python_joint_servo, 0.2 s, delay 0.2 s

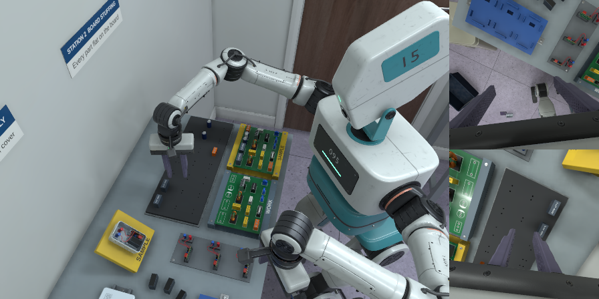R joints 111 34 -108 73 -71 90 -34, 552 -232 82, -1 1 -100, 94 -33 -2, 39. L joints 127 48 -102 97 -64 102 -131, 436 251 190, 0 0 -100, 0 -100 0, 128. Torso joints 257. Base. Camera 659 508 1040, -23 -62 -75, -94 34 0
right.servo_j([1.933, 0.588, -1.882, 1.275, -1.240, 1.569, -0.591])
right.gripper.move(0.039)
left.servo_j([2.210, 0.837, -1.786, 1.689, -1.119, 1.784, -2.286])
left.gripper.move(0.128)
torso.move(0.257)
base.move(0.000, 0.000, 0.000)

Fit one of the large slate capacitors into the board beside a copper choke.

right.servo_j([1.850, 0.478, -1.935, 1.023, -1.242, 1.510, -0.478])
right.gripper.move(0.040)
left.servo_j([2.209, 0.838, -1.786, 1.688, -1.119, 1.785, -2.288])
